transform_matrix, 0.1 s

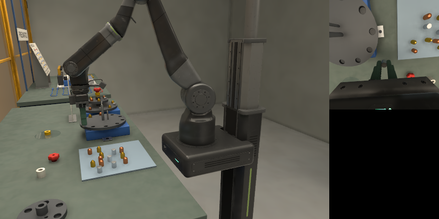R 481 -174 99, 0 1 -100, 0 100 1, 14. Base. Camera 503 847 417, -33 -90 -27, -94 35 -2
matrix: -1.000 0.000 -0.001 0.481 0.000 1.000 0.008 -0.174 0.001 0.008 -1.000 0.099; gripper: 0.014
base: 0.000 0.000 0.000

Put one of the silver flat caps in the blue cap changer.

matrix: -1.000 0.000 -0.002 0.480 0.000 1.000 0.000 -0.230 0.002 0.000 -1.000 0.105; gripper: 0.008
